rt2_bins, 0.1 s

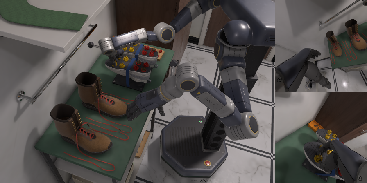R 587 -89 172, 0 -1 -100, -25 -97 0, 19, tips 4 30 123, 26 60 125, 8 68 125, -10 43 56, -22 42 51. L 403 441 410, 0 0 -100, -100 0 0, 96, tips 15 12 123, 21 -106 124, 4 -106 125, -13 -107 122, -28 -104 102. Base. Camera 427 972 1144, 1 -65 -76, -100 -3 1

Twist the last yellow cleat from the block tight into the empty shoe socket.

0 128 128 128 128 128 128 180 131 128 128 128 130 128 127 127 128 128 128 130 128 128 129 128 128 128 128 128 128 0 128 128 128 128 128 128 128 128 128 128 128 128 128 128 128 128 128 128
